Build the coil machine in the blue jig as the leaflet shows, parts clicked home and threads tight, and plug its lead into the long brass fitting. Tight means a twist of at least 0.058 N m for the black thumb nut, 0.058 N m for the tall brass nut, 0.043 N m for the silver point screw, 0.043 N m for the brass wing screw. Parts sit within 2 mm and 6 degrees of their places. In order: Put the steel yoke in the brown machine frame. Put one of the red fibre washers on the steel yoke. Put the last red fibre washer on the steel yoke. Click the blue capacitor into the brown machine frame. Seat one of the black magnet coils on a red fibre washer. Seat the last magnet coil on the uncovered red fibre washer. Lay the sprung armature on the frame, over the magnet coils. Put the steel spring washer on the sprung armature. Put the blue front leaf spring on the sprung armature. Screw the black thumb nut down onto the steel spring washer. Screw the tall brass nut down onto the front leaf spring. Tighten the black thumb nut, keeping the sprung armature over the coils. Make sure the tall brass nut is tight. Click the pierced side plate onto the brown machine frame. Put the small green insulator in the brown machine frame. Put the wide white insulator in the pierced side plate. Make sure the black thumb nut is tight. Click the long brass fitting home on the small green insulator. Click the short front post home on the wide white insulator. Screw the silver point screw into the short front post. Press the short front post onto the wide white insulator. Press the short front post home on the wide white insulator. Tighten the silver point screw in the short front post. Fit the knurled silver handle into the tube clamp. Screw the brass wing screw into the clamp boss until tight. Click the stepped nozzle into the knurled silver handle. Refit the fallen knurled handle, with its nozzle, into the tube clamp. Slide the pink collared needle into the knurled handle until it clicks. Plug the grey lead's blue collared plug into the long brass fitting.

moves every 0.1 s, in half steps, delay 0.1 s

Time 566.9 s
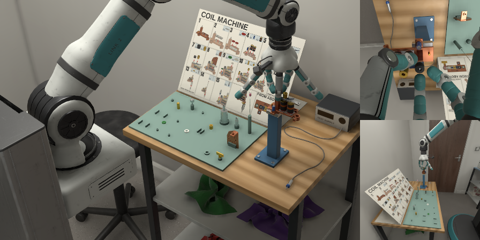C536 R556733592500600501499499600023t500481647i609465632m511515647r488516647l390464631e481621543

hold
Rl497499497
Ri504499496
Rt500503500m499498500r502498500l499500499
Rt500506500m497496500r503496500
Ri503499497r503495500
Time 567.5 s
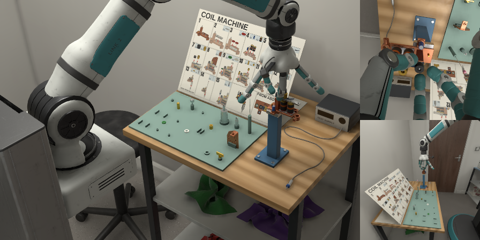C536 R556733592500600501492499600019t500483647i610464632m511514647r490514647l389464631e481621543

Rt500506500m496495500r504495500
Rm496495500r504495500
Rt500501499m496495499r504495499
Rt500503499m499498499r502498499
Rt500508496i502499498m496495496r504494496l499499499
Rt500514493i499500501m494493494r506491493l502500501
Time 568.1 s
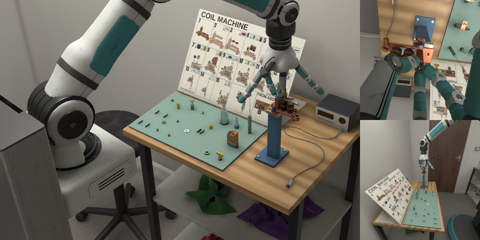C536 R556733592500600501492499600010t500486648i610464632m507509648r492510648l390464631e481621543

Rt500516491i496501504m492490493r508489492l505501504
R500498498500506500500i494502505l506502505
R500498498500534500500i493502505l506502505
R500498498500564500500i494502504l506502505
R498498498500578500500i495502504l506502504
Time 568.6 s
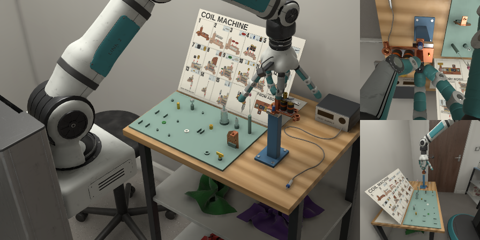C536 R556733592500600501509499600008t500488647i603466638m507509647r493510647l396466637e481621543

R498498498500580500500i494502504m492490492l505502503
R498498498500580500500
R498498498500576500500i498501501l505502503
R498498498500548500500i498501501m491491493l506502503
R498498498500518500500
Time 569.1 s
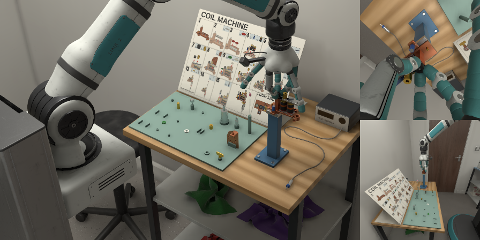C536 R556733592500600500573500569008t500488647i596469642m507509647r493510647l405469642e480621543

Ri497501502r508489492l504501502
Ri497501502l504501502
Rt500511494i498501501m494493495r506491494l503501501
Rt500504498i501500499m498497498r502497498l500500499
Rt500499500m500501500r500501500l498499499
Rl497499499
